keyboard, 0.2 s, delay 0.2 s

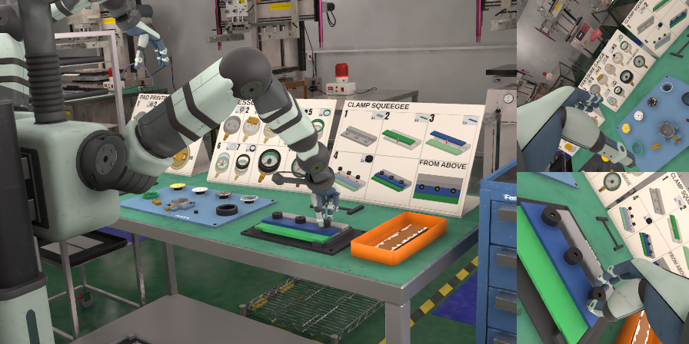R 124 449 1318, -1 100 0, 40 0 92, 18, tips 12 24 104, 20 53 105, 5 56 105, -9 36 47. L -288 79 1607, 0 100 0, -64 0 -77, 81, tips 13 10 103, 18 -89 104, 3 -89 105, -11 -90 102. Base. Camera 1298, -1 24 97, 100 6 0

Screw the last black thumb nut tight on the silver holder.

R> d1 w1 e21 x15 thumb -1 -2 0 middle 0 1 1
